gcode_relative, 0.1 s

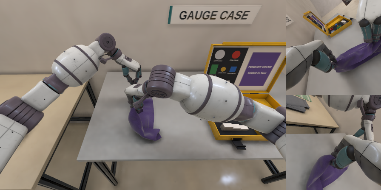R 588 35 134, 1 1 -100, 76 65 1, 0, tips 21 44 154, 31 60 154, 10 59 154. L 780 59 141, -1 -3 -100, -3 100 -3, 0, tips 22 -52 152, 31 -68 155, 6 -62 152. Base. Head 0 45. Camera 212 0 593, 71 0 -70, 0 -100 0

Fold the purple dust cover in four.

T1 G91 G1 X-0.4 Y14.5 Z-14.5 A-0.1 B-0.1 C0.6 S0.0
T2 G91 G1 X0.0 Y14.2 Z-14.2
